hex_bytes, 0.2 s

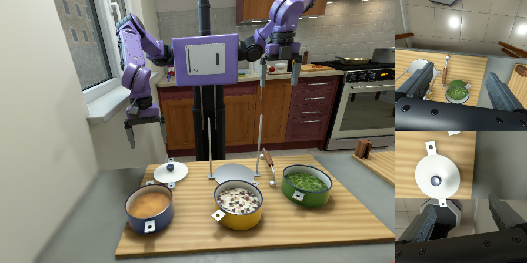R -183 289 568, 0 100 0, -97 0 -23, 94. L 269 139 666, 0 100 0, 100 0 -7, 94. Base. Camera 422, -3 42 91, 100 6 0

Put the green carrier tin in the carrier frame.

800800800800800800000800800800800800800000876800800
